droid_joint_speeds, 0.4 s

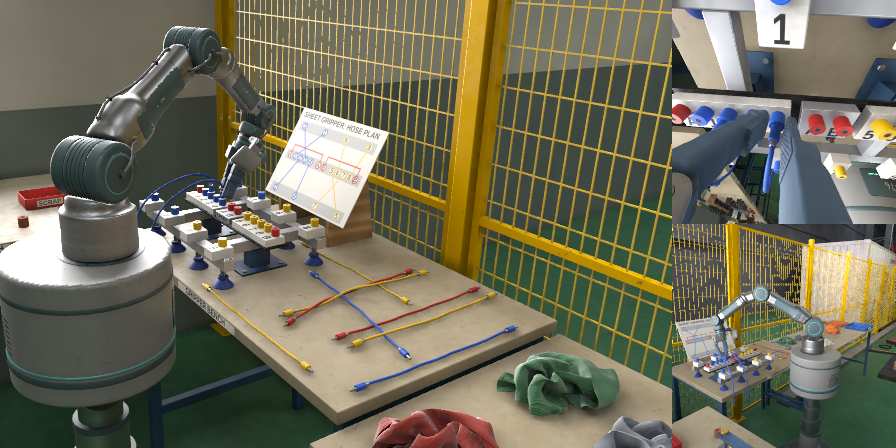R joints -40 54 74 15 71 -143, 450 431 998, -40 -2 -92, -7 -100 5, 20. Torso joints 296. Base. Camera -146 -1365 1599, 44 83 -34, 89 -46 4

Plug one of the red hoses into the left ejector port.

[0.17, 0.02, -0.30, -0.15, 0.53, 0.40, 0.73, 0.000, 0.000, 0.000, 0.000]
